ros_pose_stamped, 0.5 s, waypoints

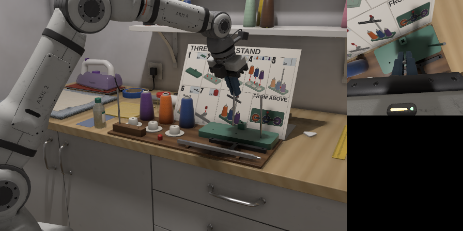R 588 -434 167, 35 -25 -90, -58 -81 0, 5. Camera -449 -511 421, 92 24 -31, 25 -97 -1
pose: {position: {x: 0.5875, y: -0.4335, z: 0.1667}, orientation: {x: 0.928, y: -0.300, z: 0.211, w: 0.067}}
gripper: {position: 0.0048}

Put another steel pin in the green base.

pose: {position: {x: 0.5883, y: -0.4442, z: 0.1494}, orientation: {x: 0.925, y: -0.306, z: 0.213, w: 0.073}}
gripper: {position: 0.0000}
